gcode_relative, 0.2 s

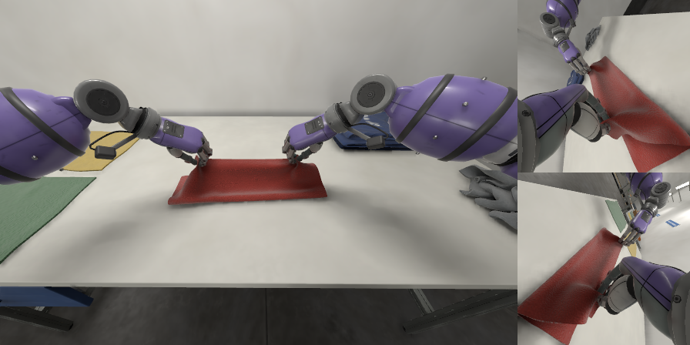R 610 -112 886, 42 0 -91, -6 100 -2, 0, tips 16 43 122, 21 59 125, 4 56 123, -12 54 122. L 591 170 888, 42 2 -91, -7 100 0, 2, tips 16 -42 122, 21 -59 125, 4 -58 125, -13 -54 122. Base. Head 0 40. Camera 210 0 1168, 77 0 -64, 0 -100 0

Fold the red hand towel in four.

T1 G91 G1 X8.8 Y-0.3 Z-5.6 A-0.4 B0.0 C0.0 S0.0
T2 G91 G1 X8.4 Y0.6 Z-5.8 A0.7 B0.1 C0.6 S0.0
